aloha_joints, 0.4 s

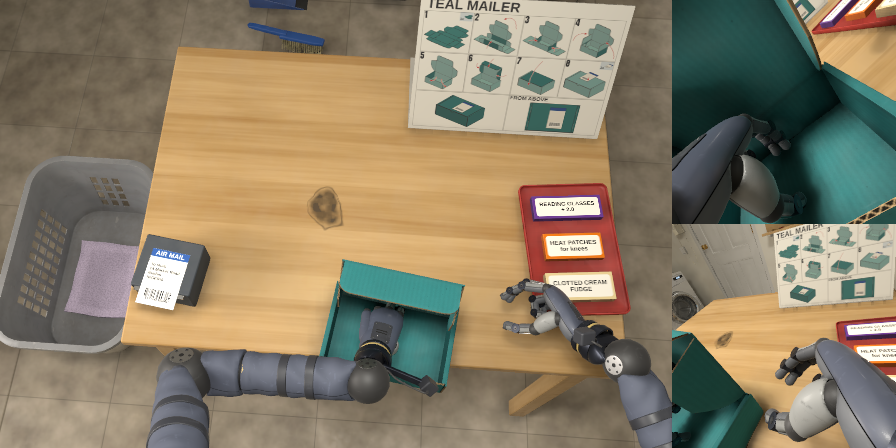R joints -11 67 1 114 97 -38 25, 471 -278 875, 3 77 -64, 100 -4 0, 37, tips 15 21 125, 23 72 125, 6 73 125, -10 40 66, -21 39 59. L joints 49 14 -86 112 5 -88 78, 446 -65 770, 16 -4 -99, -96 21 -16, 55, tips 15 -12 124, 24 -81 125, 6 -82 125, -10 -40 66, -22 -39 60. Torso joints 626. Base. Camera 95 11 2124, 39 3 -92, 5 -100 -1
[0.859, 0.253, -1.493, 1.946, 0.094, -1.544, 1.359, 0.57, 0.015, -0.012, 0.124, 0.024, -0.081, 0.125, 0.006, -0.082, 0.125, -0.010, -0.040, 0.066, -0.022, -0.039, 0.060, -0.183, 1.163, 0.020, 1.986, 1.695, -0.658, 0.443, 0.38, 0.015, 0.021, 0.125, 0.023, 0.072, 0.125, 0.006, 0.073, 0.125, -0.010, 0.040, 0.066, -0.021, 0.039, 0.059, 0.626, 0.000, 0.000, 0.000]

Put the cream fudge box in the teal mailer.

[0.879, 0.224, -1.450, 1.834, 0.111, -1.491, 1.337, 0.57, 0.015, -0.013, 0.124, 0.024, -0.081, 0.125, 0.006, -0.082, 0.125, -0.010, -0.040, 0.066, -0.021, -0.039, 0.060, -0.183, 1.162, 0.019, 1.984, 1.696, -0.659, 0.441, 0.38, 0.015, 0.021, 0.125, 0.023, 0.073, 0.125, 0.006, 0.073, 0.125, -0.010, 0.041, 0.066, -0.021, 0.039, 0.059, 0.626, 0.000, 0.000, 0.000]
